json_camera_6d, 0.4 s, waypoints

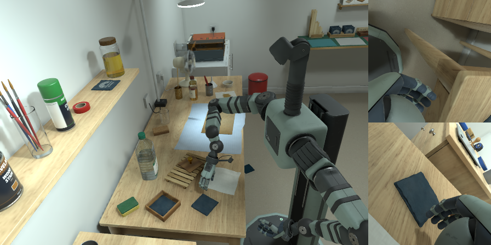R 127 315 1384, 3 81 59, -53 52 -67, 59, tips 12 3 104, 17 75 105, 3 75 105, -10 76 102. L 335 449 1179, -81 -25 53, -10 -83 -55, 37, tips 12 -15 105, 18 -64 105, 3 -64 106, -11 -65 102. Base. Camera 1858, -10 -83 -54
{"right": {"position": [0.127, 0.315, 1.384], "rotation": [0.847, 0.293, -0.444, -0.531, 0.516, -0.672], "gripper": 0.059, "thumb": [0.012, 0.003, 0.104], "index": [0.017, 0.075, 0.105], "middle": [0.003, 0.075, 0.105], "ring": [-0.010, 0.076, 0.102]}, "left": {"position": [0.335, 0.449, 1.179], "rotation": [-0.577, 0.498, -0.648, -0.101, -0.830, -0.549], "gripper": 0.037, "thumb": [0.012, -0.015, 0.105], "index": [0.018, -0.064, 0.105], "middle": [0.003, -0.064, 0.106], "ring": [-0.011, -0.065, 0.102]}, "base": [0.000, 0.000, 0.000]}

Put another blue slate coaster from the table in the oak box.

{"right": {"position": [0.075, 0.336, 1.358], "rotation": [0.761, 0.411, -0.502, -0.649, 0.470, -0.598], "gripper": 0.059, "thumb": [0.012, 0.004, 0.104], "index": [0.017, 0.074, 0.105], "middle": [0.004, 0.076, 0.105], "ring": [-0.010, 0.076, 0.102]}, "left": {"position": [0.335, 0.449, 1.179], "rotation": [-0.577, 0.498, -0.647, -0.101, -0.830, -0.548], "gripper": 0.037, "thumb": [0.012, -0.015, 0.105], "index": [0.018, -0.064, 0.105], "middle": [0.003, -0.065, 0.106], "ring": [-0.011, -0.065, 0.102]}, "base": [0.000, 0.000, 0.000]}
